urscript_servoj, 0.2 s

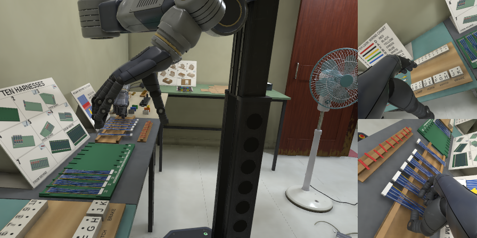R joints 84 65 -107 50 115 -78 -121, 338 -477 20, 0 0 -100, 17 99 0, 16, tips 17 25 107, 17 69 108, 6 43 74, -10 40 66, -21 39 60. L joints -5 85 91 131 -54 -113 -118, 302 380 274, 0 0 -100, -100 0 0, 96, tips 15 12 123, 21 -106 124, 4 -106 125, -13 -107 122, -28 -104 102. Torso joints 656. Base. Camera 307 833 411, -19 -94 -28, -98 19 4
servoj([1.4722, 1.1266, -1.8606, 0.8734, 2.0074, -1.3556, -2.1126]) # right
rq_move(212) # right
set_thumb([0.017, 0.025, 0.107]) # right
set_index([0.017, 0.069, 0.108]) # right
set_middle([0.006, 0.043, 0.074]) # right
set_ring([-0.010, 0.040, 0.066]) # right
set_little([-0.021, 0.039, 0.060]) # right
servoj([-0.0923, 1.4850, 1.5806, 2.2805, -0.9374, -1.9666, -2.0586]) # left
rq_move(0) # left
set_thumb([0.015, 0.012, 0.123]) # left
set_index([0.021, -0.106, 0.124]) # left
set_middle([0.004, -0.106, 0.125]) # left
set_ring([-0.013, -0.107, 0.122]) # left
set_little([-0.028, -0.104, 0.102]) # left
set_torso([0.656])
set_base([0.000, 0.000, 0.0000])

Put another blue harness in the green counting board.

servoj([1.4704, 1.1229, -1.8607, 0.8688, 2.0057, -1.3541, -2.1147]) # right
set_thumb([0.017, 0.024, 0.107]) # right
set_index([0.017, 0.068, 0.108]) # right
set_ring([-0.010, 0.041, 0.065]) # right
